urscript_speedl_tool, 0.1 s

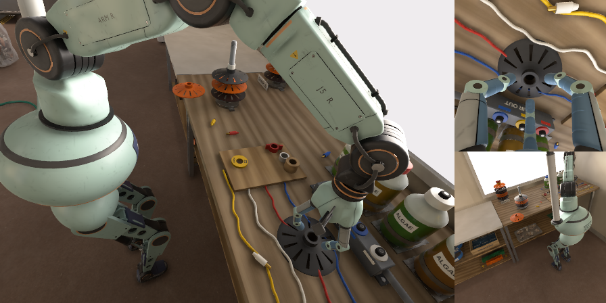R 256 456 255, 0 100 -1, -28 0 96, 55, tips 0 -36 146, 31 18 146, -31 18 146. Base. Camera 1324, 7 67 74, 99 -10 0

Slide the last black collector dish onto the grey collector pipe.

speedl(in_tool([-0.006, 0.001, 0.082, 0.00, 0.00, 0.00]), a=5)
rq_move(155)
set_thumb([0.000, 0.000, 0.000])
set_index([0.000, 0.000, 0.000])
set_middle([0.000, 0.000, 0.000])
set_base([0.000, 0.000, 0.00])
